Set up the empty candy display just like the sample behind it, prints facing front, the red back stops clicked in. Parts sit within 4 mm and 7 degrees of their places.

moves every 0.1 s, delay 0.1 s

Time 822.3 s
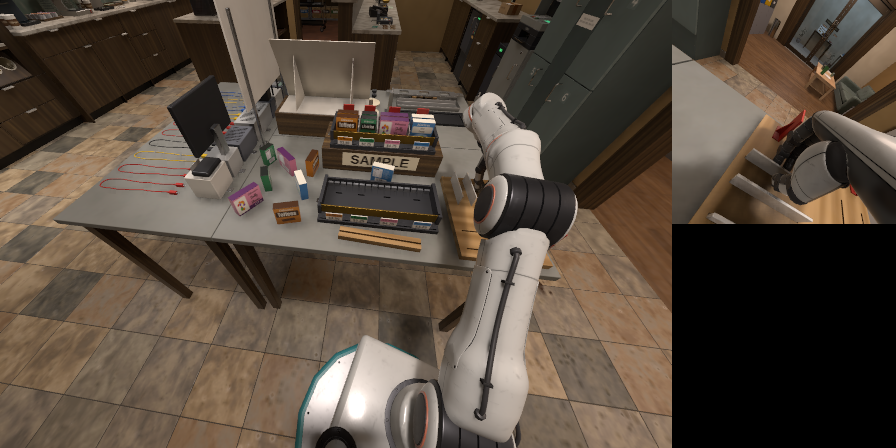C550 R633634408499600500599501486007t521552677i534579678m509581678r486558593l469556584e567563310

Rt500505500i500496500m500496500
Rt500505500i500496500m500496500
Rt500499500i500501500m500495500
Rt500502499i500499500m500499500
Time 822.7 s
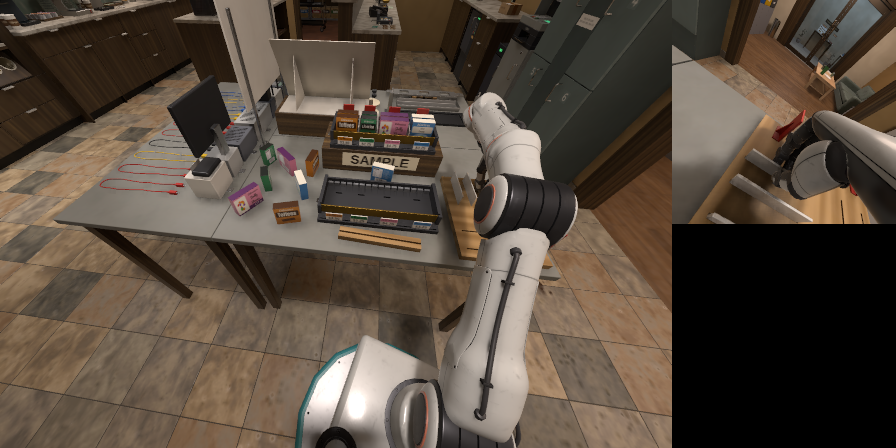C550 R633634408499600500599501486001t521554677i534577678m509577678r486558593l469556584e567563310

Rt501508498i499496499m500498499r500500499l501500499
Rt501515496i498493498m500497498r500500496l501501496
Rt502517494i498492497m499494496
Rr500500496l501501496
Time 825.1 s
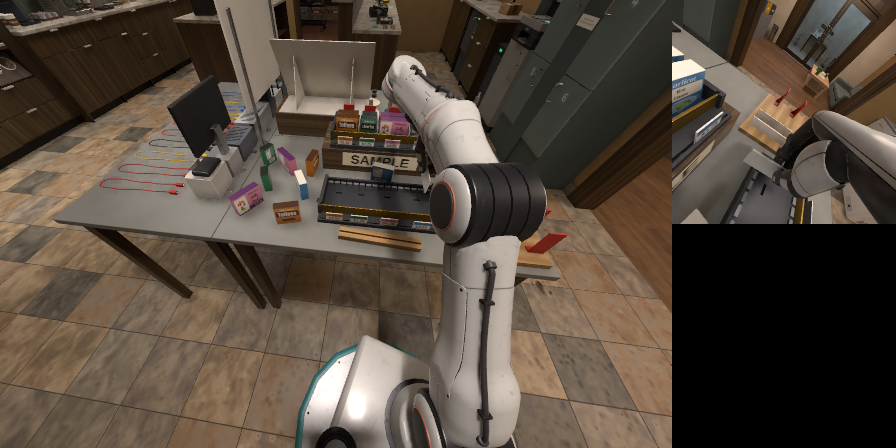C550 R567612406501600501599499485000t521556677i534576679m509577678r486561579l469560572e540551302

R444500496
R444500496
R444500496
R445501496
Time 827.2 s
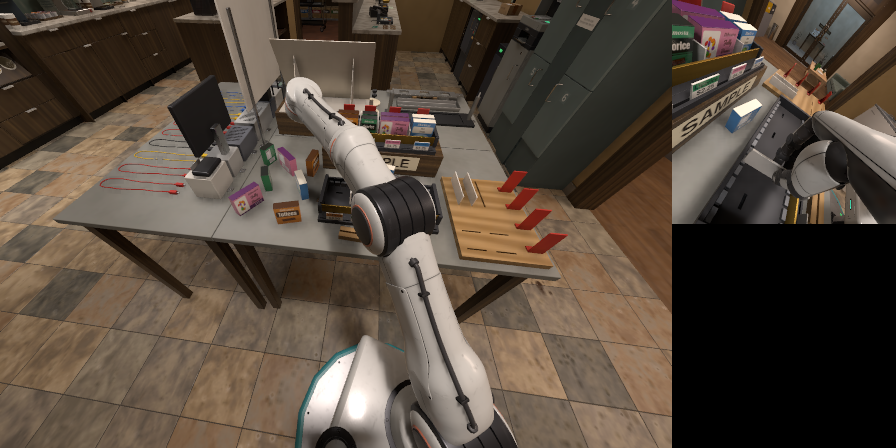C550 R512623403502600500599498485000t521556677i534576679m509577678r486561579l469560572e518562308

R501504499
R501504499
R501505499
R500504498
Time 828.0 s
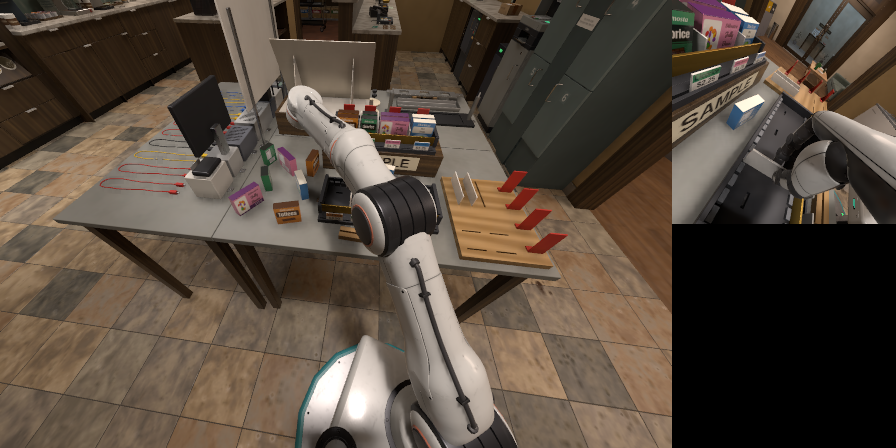C550 R512628403502600500599498485000t521556677i534576679m509577678r486561579l469560572e518562308

R501504499
R500504498
R500504498
R500504499
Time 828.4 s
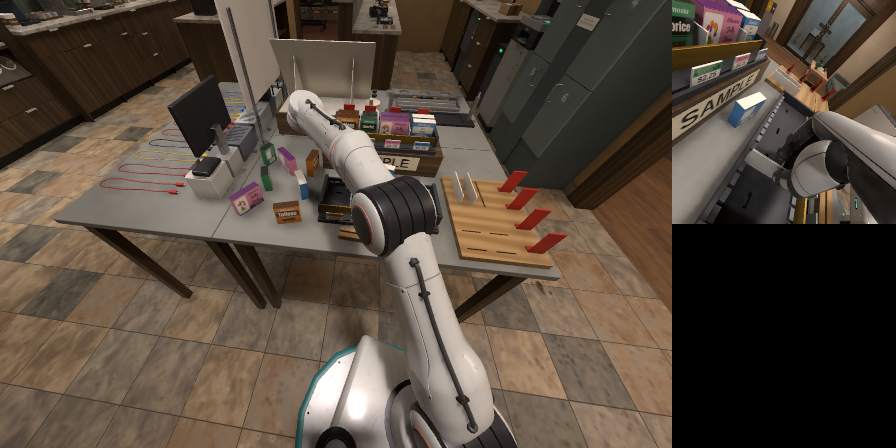C550 R512630403502600500599498485000t521556677i534576679m509577678r486561579l469560572e518562308

R501504499t501515495m499492496
R501504499
hold
hold
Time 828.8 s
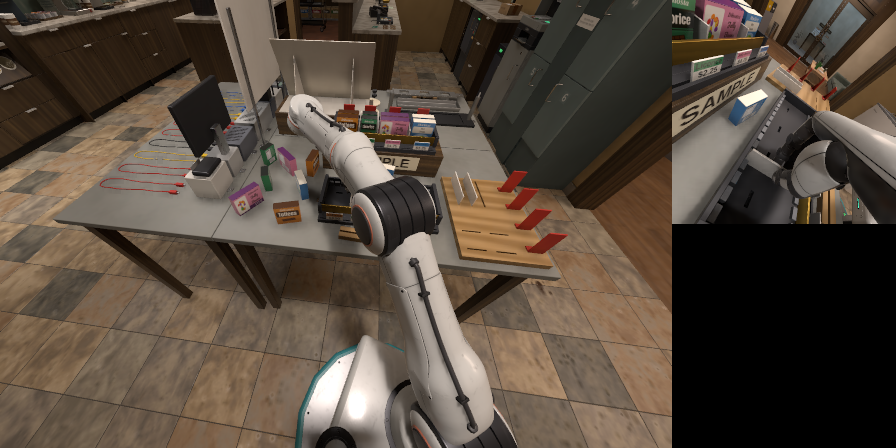C550 R512632403502600500599498485000t521556677i534576679m509577678r486561579l469560572e518562308

hold
hold
Rt501511496i499494497m500494497
Rt500504499i500498499m500498499
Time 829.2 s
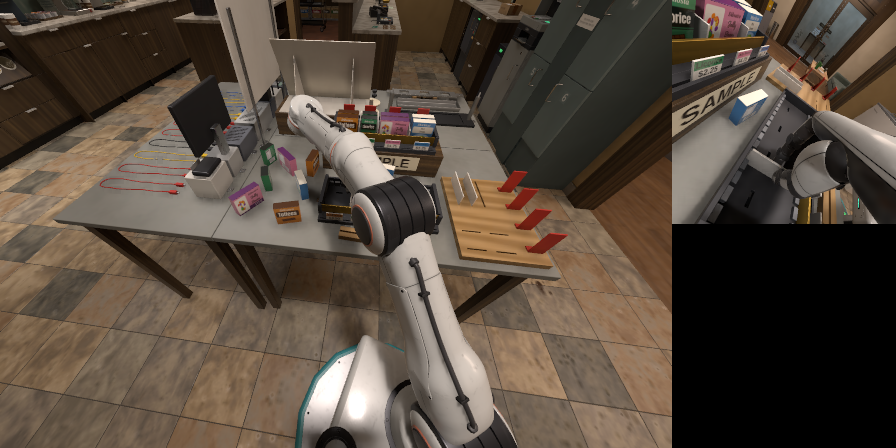C550 R512632403502600500599498485000t521556677i534576678m509577678r486561579l469560572e518562308

Rt500499500i500501500m500501500
Rt500499500i500501500
Rt500499500i499502500m500502500
Rt500498500i500503500m500502500
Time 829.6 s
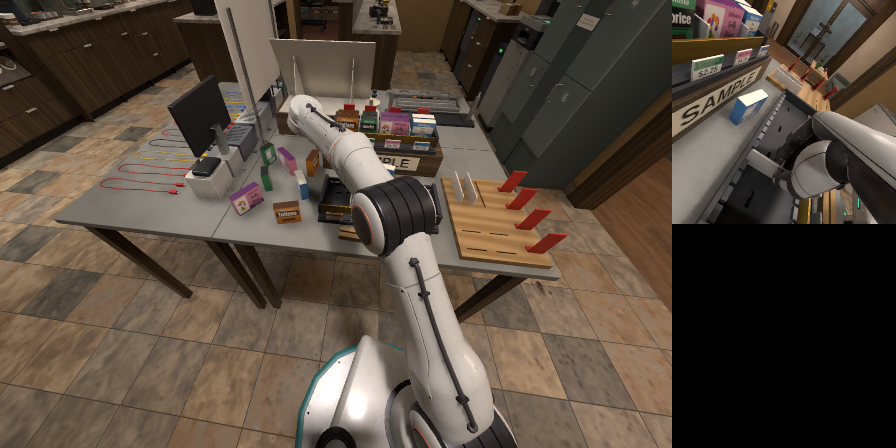C550 R512632403502600500599498485003t521554677i534578678m509579678r486561579l469560572e518562308

Rt500495500i500506500m500506500r500499502l500499502
Rt500494500i500506500m500506500r500496505l500500504
Rt500496500m500503500r500497509l500498505
Rm500501500r500499506l502497508
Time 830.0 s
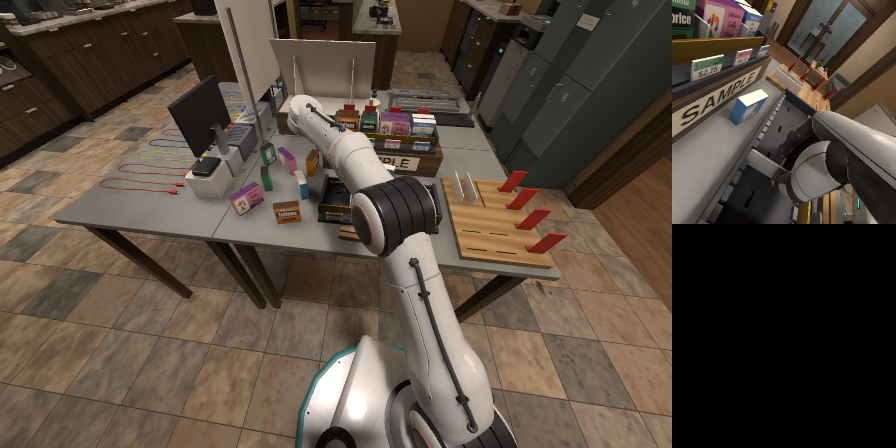C550 R512632403502600500599498485014t521549677i533584678m509585678r486557585l468559576e518562308

Rr500500504l502496505
Rr500500503l501499503
Rr500500503l500500503
Rr500500503
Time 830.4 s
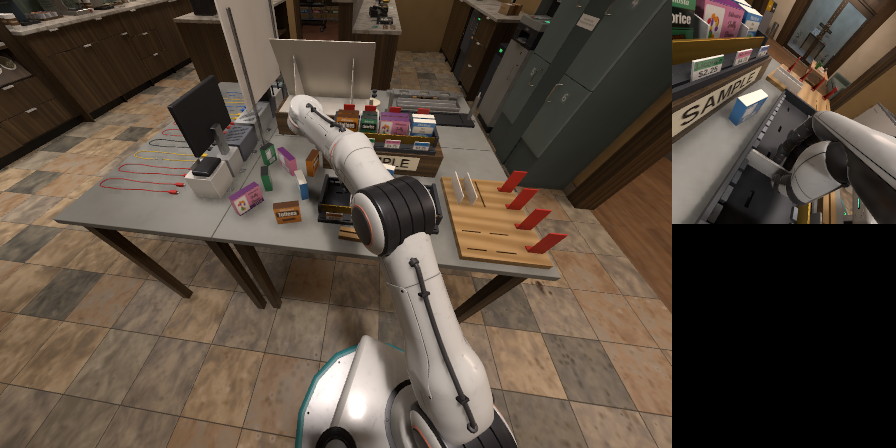C550 R512632403502600500599498485015t521548677i533585678m509584678r486557590l469556582e518562308

Rr500500503
R500498498r500500503l501499501
R500491498r500500502
R502481499
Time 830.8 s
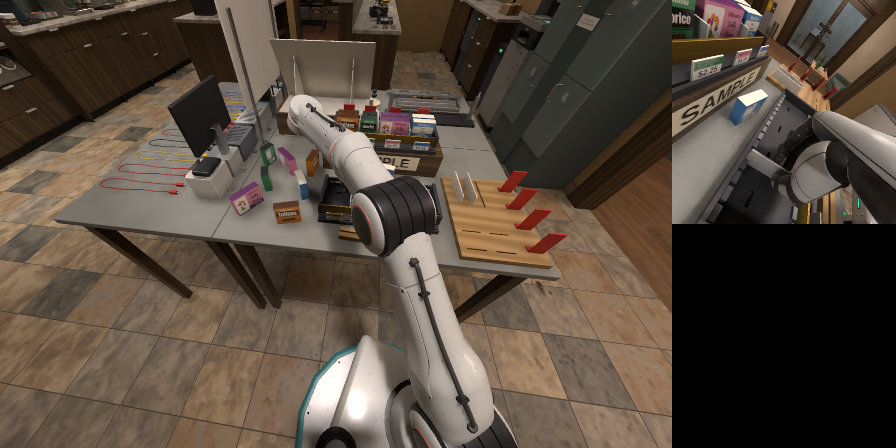C550 R512631403502600500599498485015t521548677i533585678m509584678r486557594l470555584e518562308

R507470500
R516464500
R531467501
R545477501
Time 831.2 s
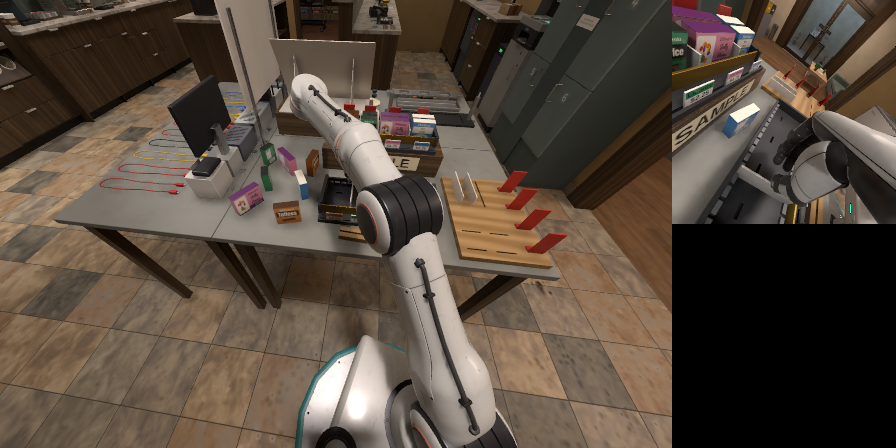C550 R519617403502600501599498485015t521548677i533585678m509584678r486557594l470555584e522559306

R552489502
R553495502
R555500502
R555502502501500500500
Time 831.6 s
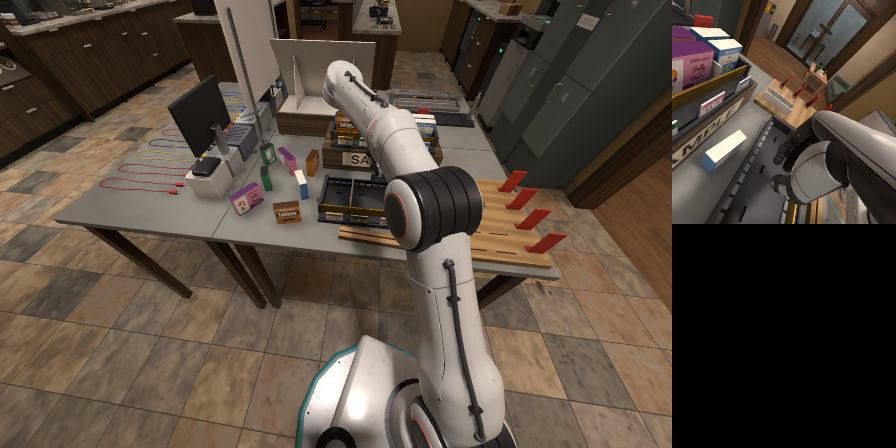C550 R542615405501600500599499485015t521548677i533585678m509584678r486557594l470555584e531554304

R554503502
R554503501
R554504502500500500500
R555504502
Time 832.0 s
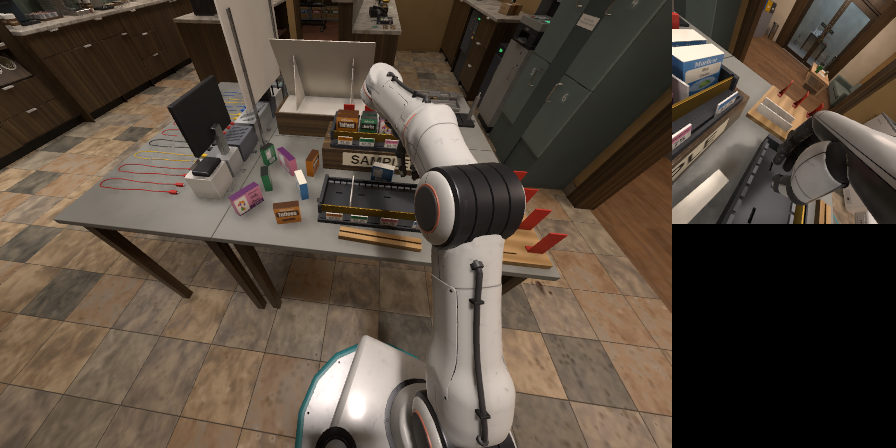C550 R566617406500600500599500485015t521548677i533585678m509584678r486557594l470555584e540551303

R555504502
R555503502501499500500
R554504503
R555504502
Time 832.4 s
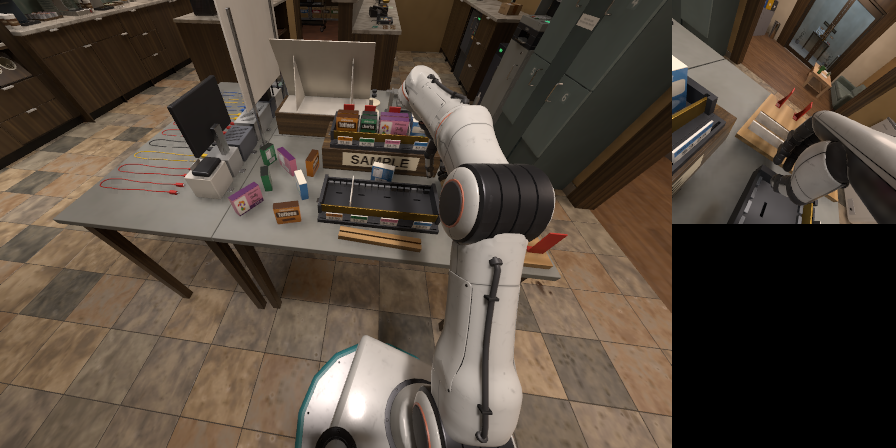C550 R589619407499600500599500486015t521548677i533585678m509584678r486557594l470555584e549552304

R554505502
R552505502
R549507502501500500500
R541507502
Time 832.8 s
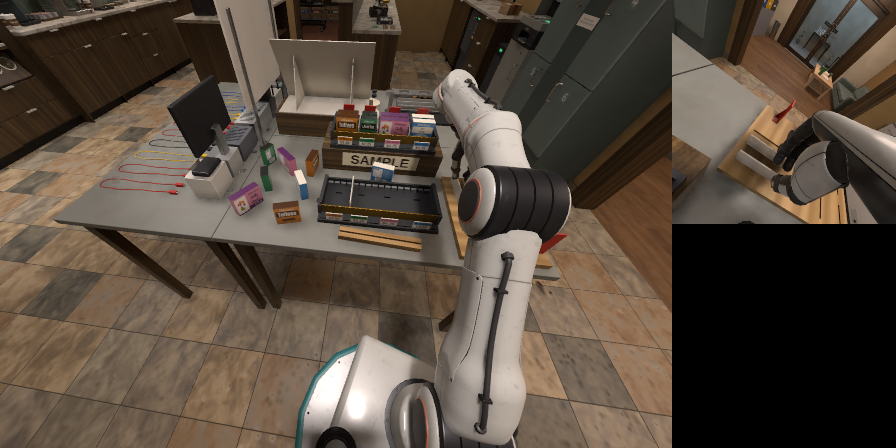C550 R612622408499600499599501486015t521548677i533585678m509584678r486557594l470555584e558556307

R530508501
R519509501
R508506500
R502501500
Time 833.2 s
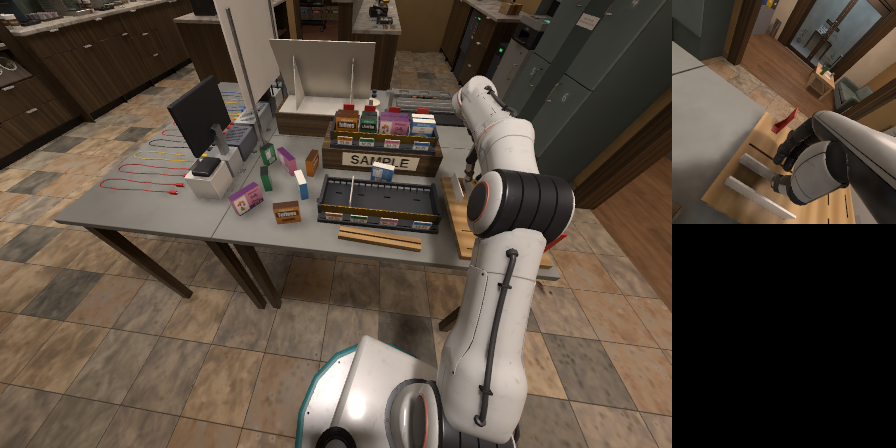C550 R621626409499600500599501486015t521548677i533585678m509584678r486557594l470555584e562559309

hold
hold
R501504499
R501510500
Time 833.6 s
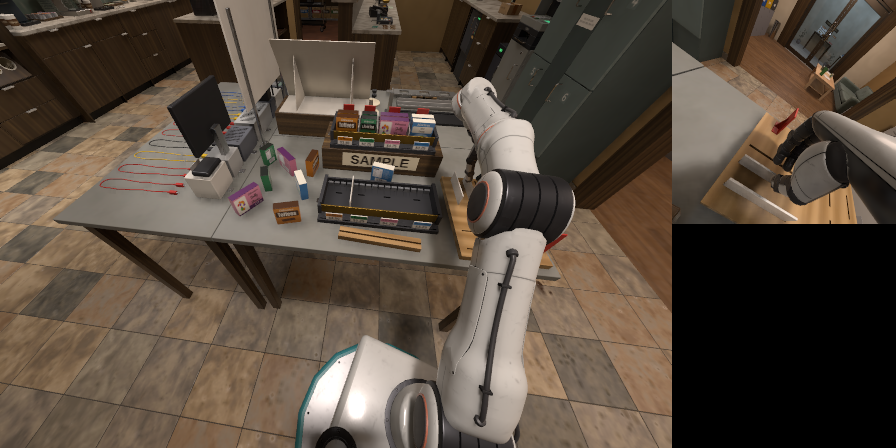C550 R621626409499600500599501486015t521548677i533585678m509584678r486557594l470555584e562559309

R501515500
R500516499
R500514499
R500509499
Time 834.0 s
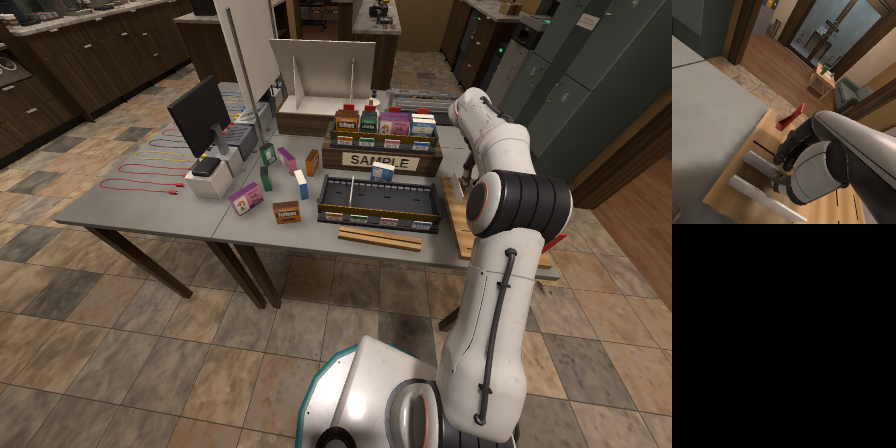C550 R621633409500600500599500486015t521548677i533585678m509584678r486557594l470555584e562560309

R500504499
R500500499
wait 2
Rt500507500i500494500m500495500
hold
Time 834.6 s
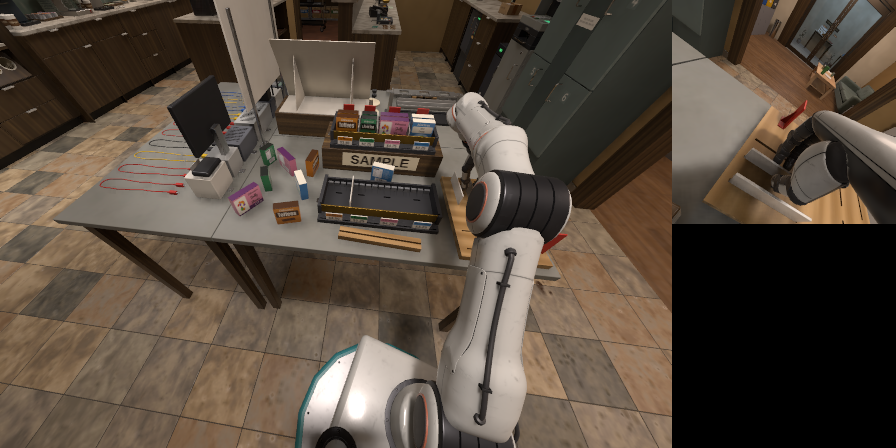C550 R621634409500600500599500486013t521549677i533584679m509584678r486557594l470555584e562560309

Rt500507500i500493500m500495500
Rt500507500i500493500m500495500
Rm500495500
Rt500503499i500497499m500498500
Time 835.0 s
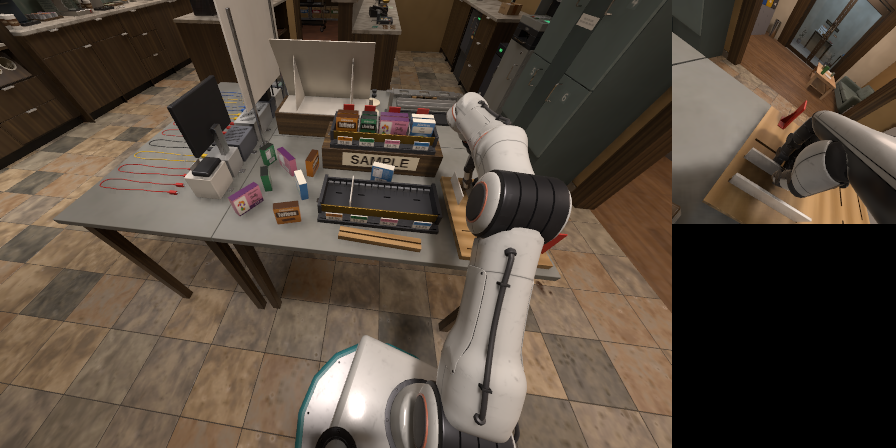C550 R621634409500600500599500486001t521555678i534577679m509578679r486557594l470555584e562560309

Rt501509497i499495498m500498498r500500499l500500499
Rt502515494i498493497m499496497r500500496l500500497
Rt502519493i498491496m499493496l501501496
R500495499t502517494r500500496l501501496
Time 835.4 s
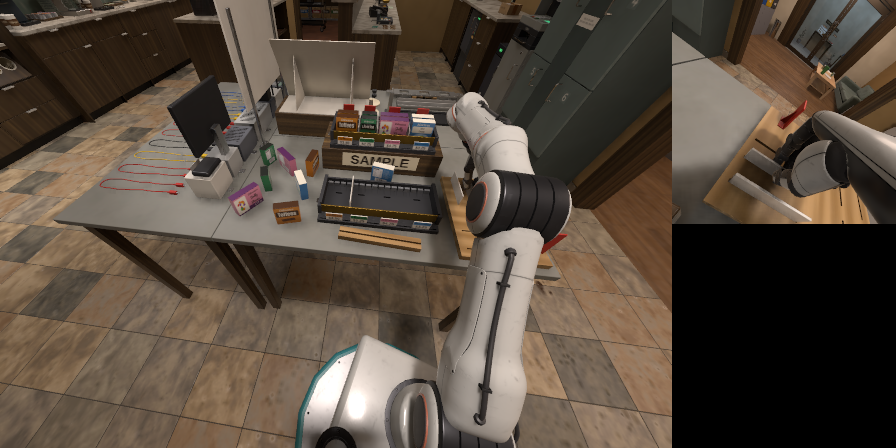C550 R621634409500600500599500486000t521557677i534577679m509578678r486557591l470556582e562560309

R500487499r500500496l501501496
R498475499r500500496
R494465498r500501496l501501497
R484463497r500501496l500501497
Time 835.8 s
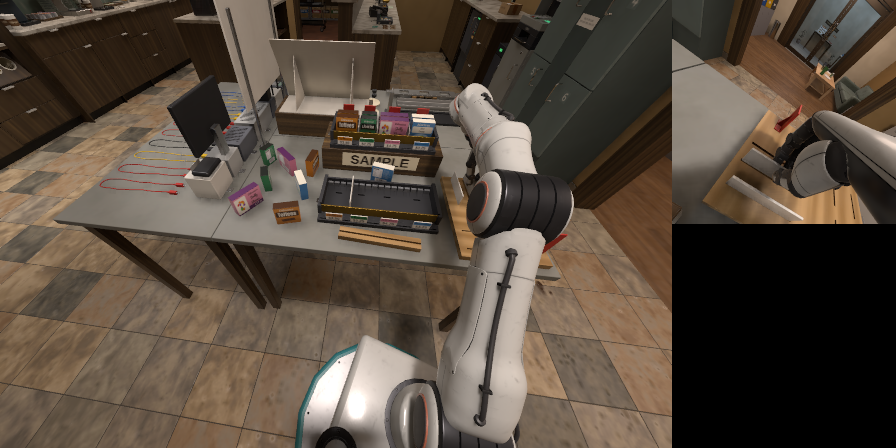C550 R620625409500600500599500486000t521557677i534576678m509578678r486557586l470557578e561559308

R469467496
R456477495r500501496l500501497
R450487494
R447495493
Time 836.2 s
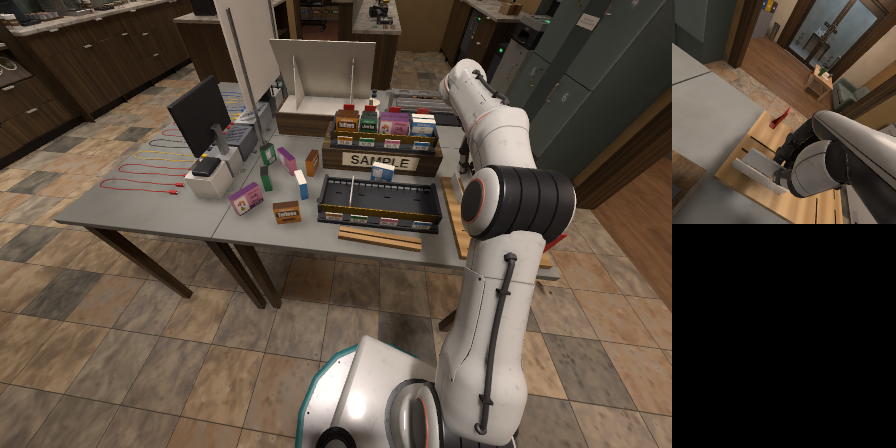C550 R603615408500600501599500486000t521557677i534576678m509578678r486558581l470558574e554553304

R448499493r499502498l500501498
R448501493
R448502493
R447502493
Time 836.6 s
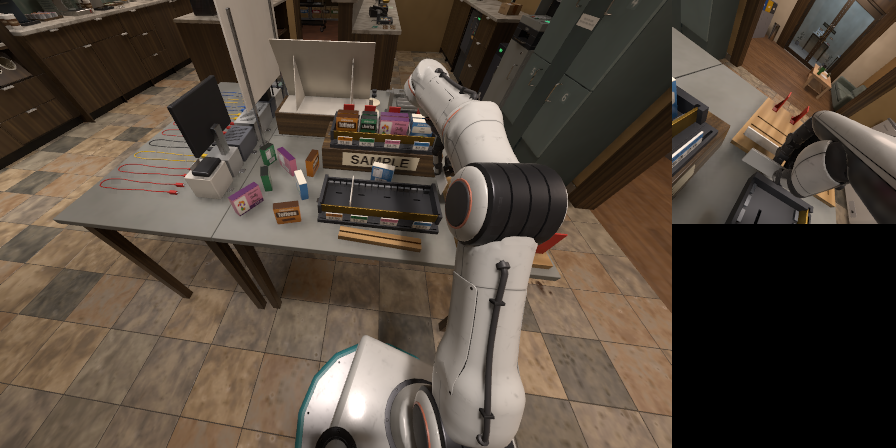C550 R581615405500600501599500486000t521557677i534576678m509578678r486560580l469559572e546549301

R447503493
R447502494
R447502493
R448503493499499500500
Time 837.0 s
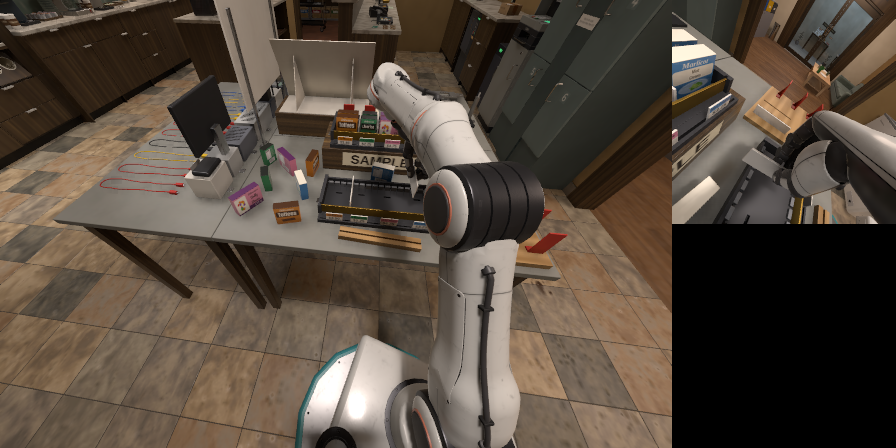C550 R557616403500600501599500486000t521557677i534576678m509578678r486560580l469559572e538549300

R449504493
R451505494
R458506494
R467508495
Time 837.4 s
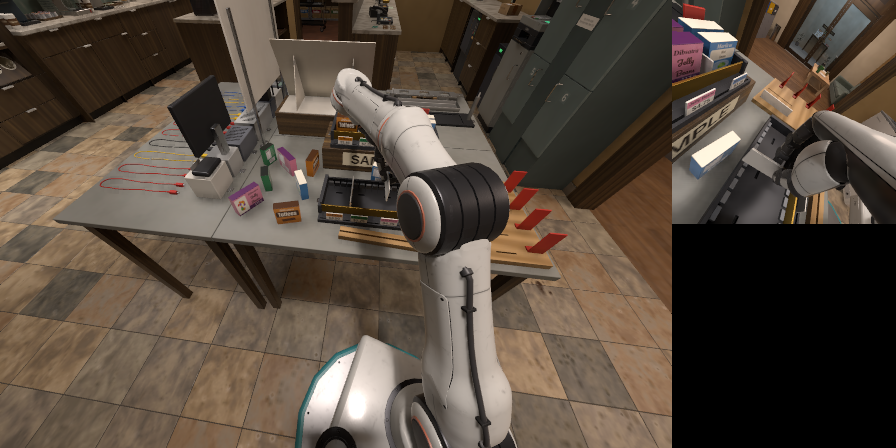C550 R537618401501600500599499487000t521557677i534576678m509578678r486560580l469559572e530551300

R477508497
R488507498
R496503498
hold
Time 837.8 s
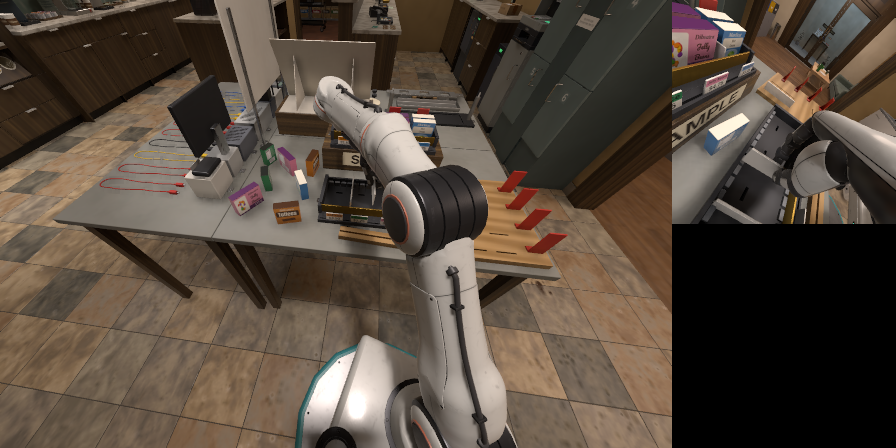C550 R530622400500600500599500487000t521557677i534576678m509578678r486560580l469559572e527552301

hold
R501499499
R500500499500501500500
R500502499501502498500
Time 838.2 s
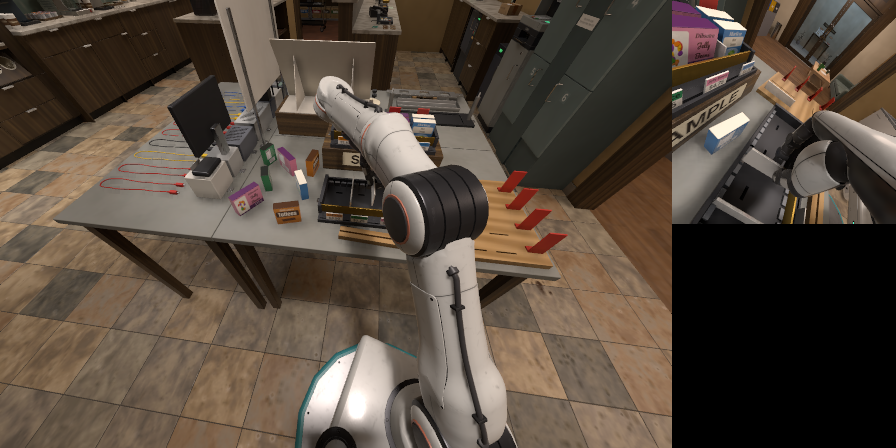C550 R530622400500600500599500486000t521557677i534576678m509578678r486560580l469559572e527552301

R500504499501502497500
R500505499
R500504499
R500504498
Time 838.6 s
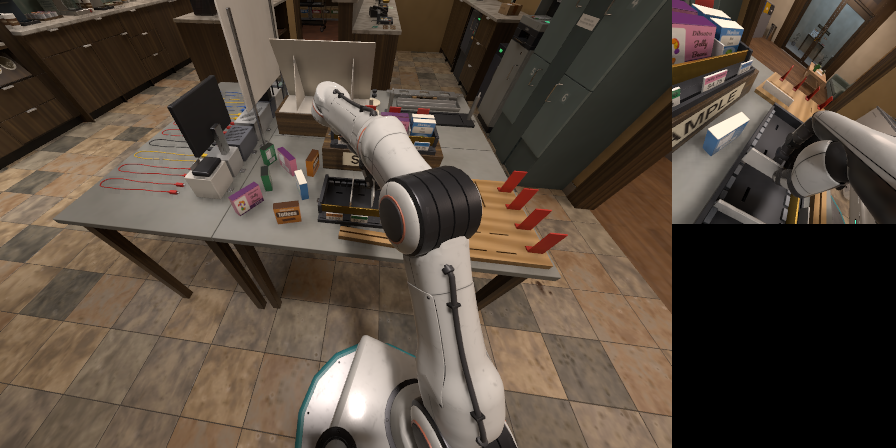C550 R530624400503600501599497484000t521557677i534576678m509578678r486560580l469559572e526553302

R500504498
R500504499
R501504499
R501505499
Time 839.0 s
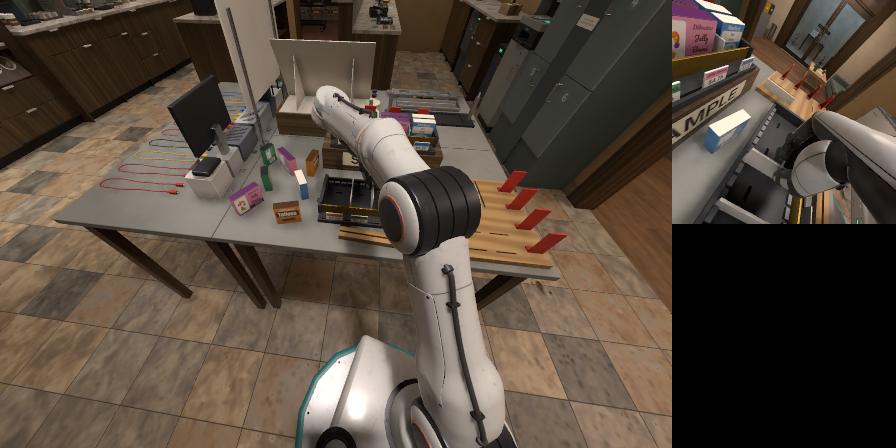C550 R530626400503600501599497484000t521557677i534576678m509578678r486560580l469559572e526553302

R501505499
R501498499
hold
R500497500
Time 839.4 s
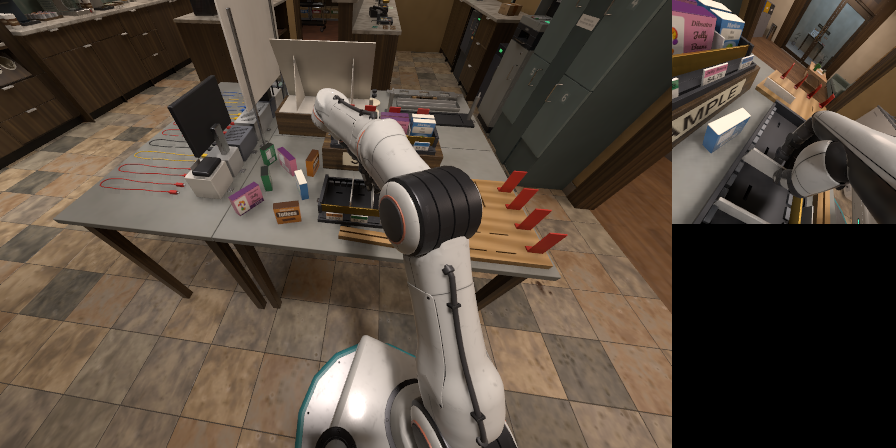C550 R530626400503600501599497484000t521557677i534576678m509578678r486560580l469559572e526553302

hold
hold
hold
R501494499
R502488499499501500500
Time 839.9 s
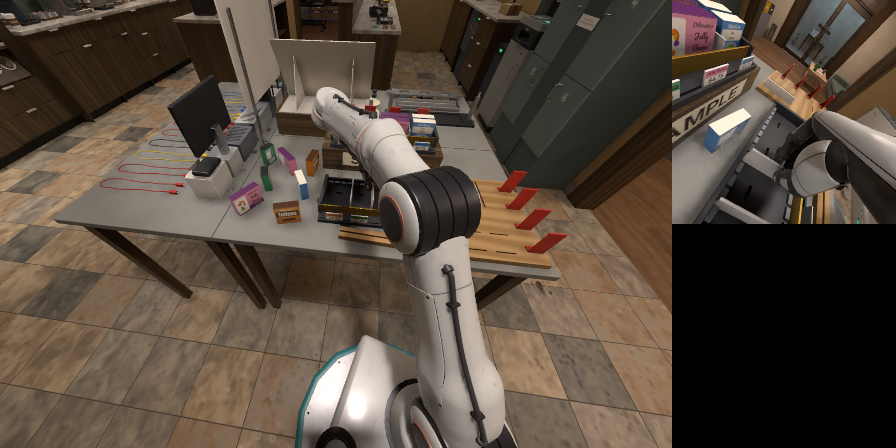C550 R530626400503600501599497484000t521557677i534576678m509578678r486560580l469559572e526553302

R502486499
R500489500498501500500
R500494500
Rt503516495i497490497m500492496r500501499
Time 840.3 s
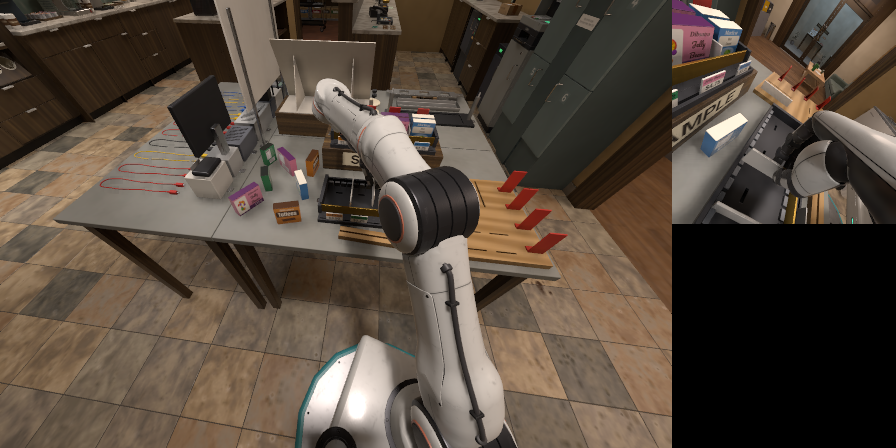C550 R530621400503600498599497483000t521557677i534576678m509578678r486560580l469559572e526555304

hold
hold
hold
R500500499500500501500
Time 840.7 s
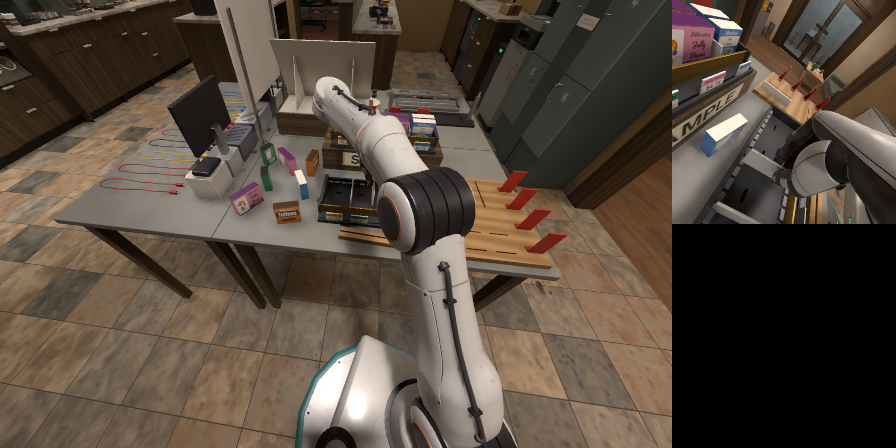C550 R530621400503600498599497483000t521557677i534576679m509577678r486561579l469559572e526555304

R500503499499500501500
R501504499
R501505499
R501504498
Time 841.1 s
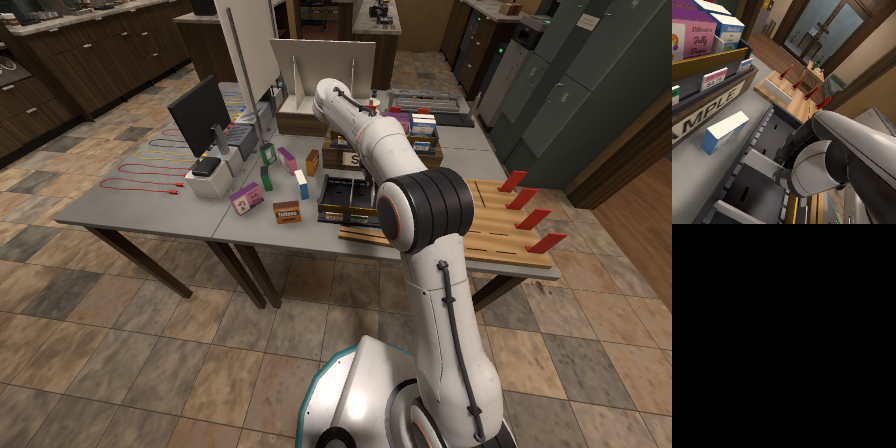C550 R530623400502600497599497483000t521557677i534576679m509577678r486561579l469559572e526555304

R500504498
R500504499
R500504499
R501504499
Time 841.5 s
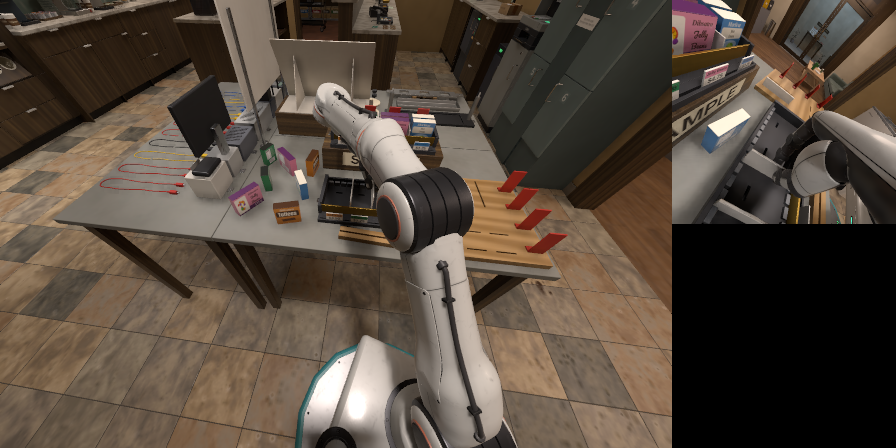C550 R530626400502600497599498483000t521557677i534576679m509577678r486561579l469559572e526555304

R501504499
R501505499
R500505498
R500504498
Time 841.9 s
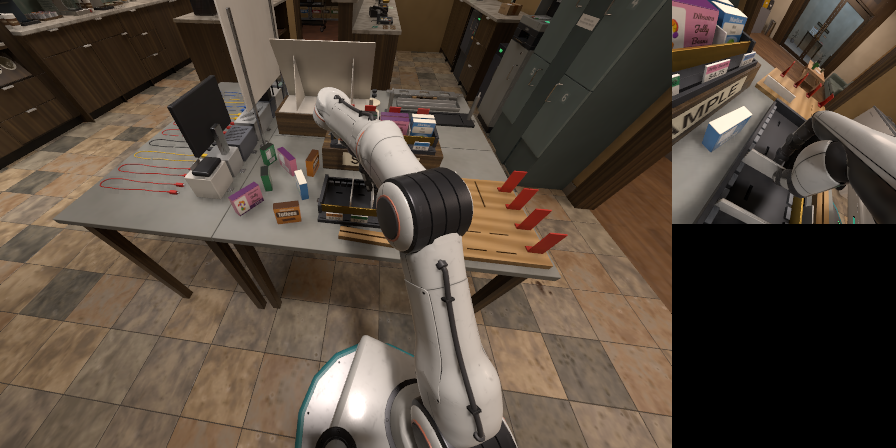C550 R530628400502600497599497483000t521557677i534576679m509577678r486561579l469559572e526556304

R500504499
R501504499
R501504499
R500504499
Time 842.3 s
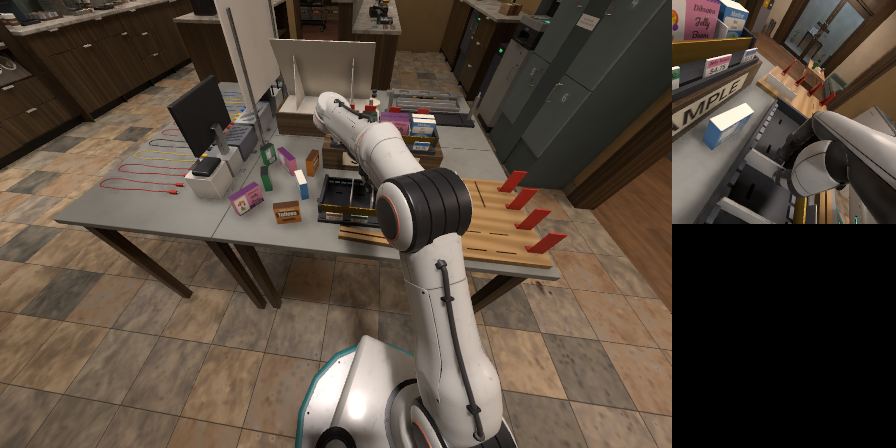C550 R530631400502600497599497483000t521557677i534576679m509577678r486561579l469559572e526556305

R500504499
R500502498
hold
hold
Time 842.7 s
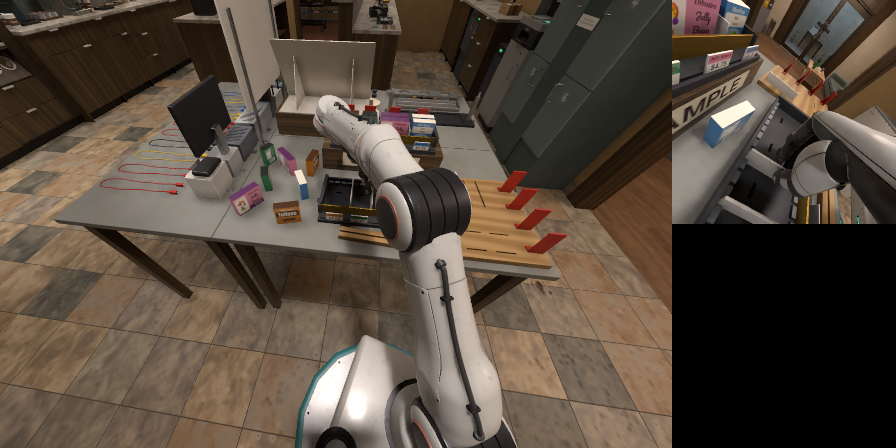C550 R530632400502600497599497483000t521557677i534576679m509577678r486561579l469559572e526556305

hold
Rt503513496i498493497m499495497
R501499499t501504499i499498499m500498499
Rt500499500i500501500m500501500
Ri500501500m500501500
Rt500498500i500502500m500502500
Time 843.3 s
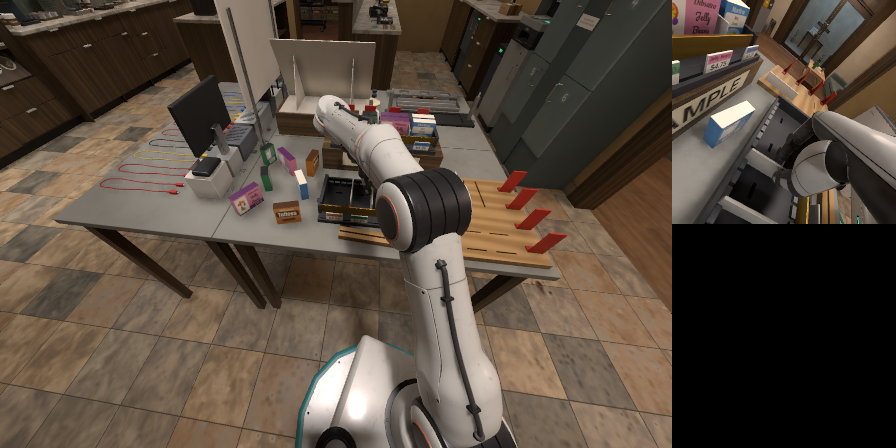C550 R530632400502600497599498483002t521555677i534577679m509579678r486561579l469559572e526556305

Rt500498500i500502500m500502500
Rt500494500i500506500m500505500r500499502l500499502
Rt501494499i500506499m500506500r500496504
Rm500503500r500497509l500499506
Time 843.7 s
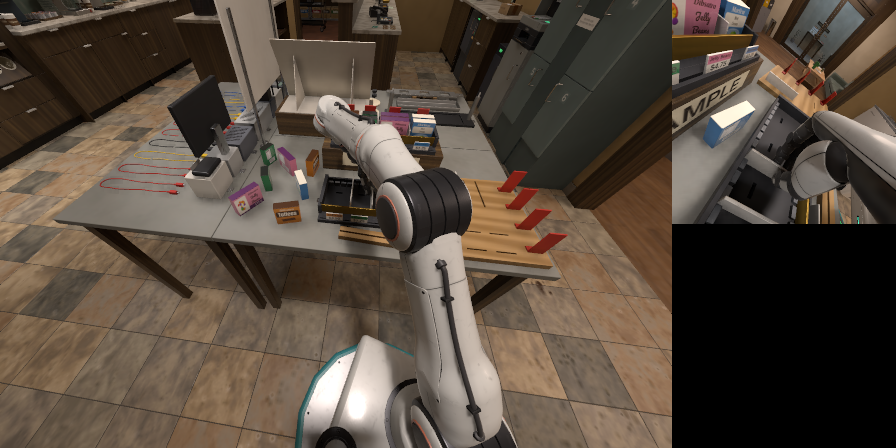C550 R530632400502600497599498483010t520551677i534582679m509582678r486560580l469559573e526556305

Rt501499500r500499506l502496506
Rr500500504l501498508
Rr500500503
Ri500499500l500501504
